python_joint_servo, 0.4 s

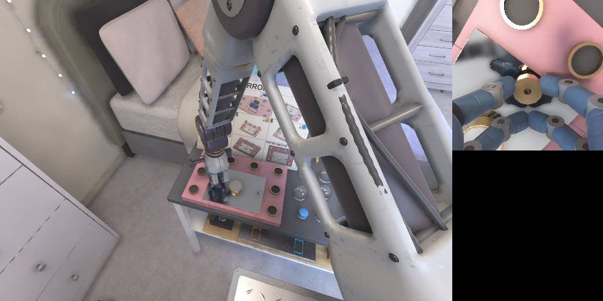R joints -43 48 111 0 21 5, 617 353 53, 0 0 -100, 79 62 0, 19, tips 19 -17 146, 18 18 146, -18 6 142, -18 -5 142. Torso joints 485. Base. Camera 246 211 672, 62 18 -76, 28 -96 0
arm.servo_j([-0.755, 0.834, 1.937, 0.003, 0.369, 0.085])
arm.gripper.move(0.019)
arm.move_thumb(0.019, -0.017, 0.146)
arm.move_index(0.018, 0.018, 0.146)
arm.move_middle(-0.018, 0.006, 0.142)
arm.move_ring(-0.018, -0.005, 0.142)
torso.move(0.485)
base.move(0.000, 0.000, 0.000)

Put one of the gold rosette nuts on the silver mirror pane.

arm.servo_j([-0.767, 0.819, 1.979, -0.002, 0.339, 1.017])
arm.gripper.move(0.004)
arm.move_thumb(0.018, -0.002, 0.140)
arm.move_index(0.018, -0.006, 0.136)
arm.move_middle(-0.018, -0.004, 0.137)
arm.move_ring(-0.018, 0.004, 0.137)
